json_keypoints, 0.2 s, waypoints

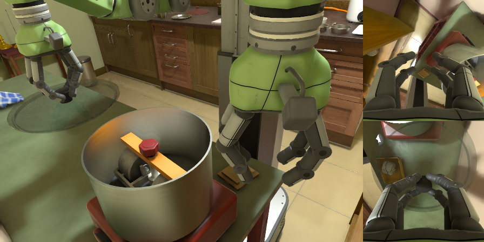R 581 -145 312, 0 0 -100, 99 -11 0, 8, tips 19 -11 146, 18 13 146, -18 15 146, -18 -13 146. L 567 316 312, 0 -1 -100, 49 -87 1, 33, tips 19 24 147, 18 -24 147, -18 -24 147, -18 24 147. Base. Camera 801 393 535, -63 -56 -54, -61 78 -10
{"right": {"points": [581.3, -144.5, 432.0, 567.4, -143.1, 312.0, 595.4, -146.1, 312.0], "thumb": [18.9, -10.8, 145.9], "index": [18.4, 13.3, 145.7], "middle": [-18.4, 14.8, 146.0], "ring": [-18.4, -13.3, 145.5]}, "left": {"points": [567.0, 317.0, 431.8, 579.8, 293.4, 311.9, 553.9, 339.1, 311.6], "thumb": [18.6, 24.3, 146.5], "index": [18.4, -24.2, 146.8], "middle": [-18.4, -24.5, 146.5], "ring": [-18.4, 24.2, 146.5]}, "base": [0.0, 0.0, 0.000]}

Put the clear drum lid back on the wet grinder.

{"right": {"points": [578.4, -88.5, 437.3, 568.0, -87.3, 317.4, 587.9, -89.4, 317.3], "thumb": [18.0, -1.4, 141.7], "index": [18.4, -1.1, 139.8], "middle": [-18.4, -0.8, 139.4], "ring": [-18.4, 0.5, 139.7]}, "left": {"points": [567.4, 331.1, 431.0, 580.5, 307.7, 311.0, 554.2, 353.9, 310.9], "thumb": [18.5, 24.4, 146.4], "index": [18.4, -24.7, 146.5], "middle": [-18.4, -24.2, 146.4], "ring": [-18.4, 23.9, 146.5]}}
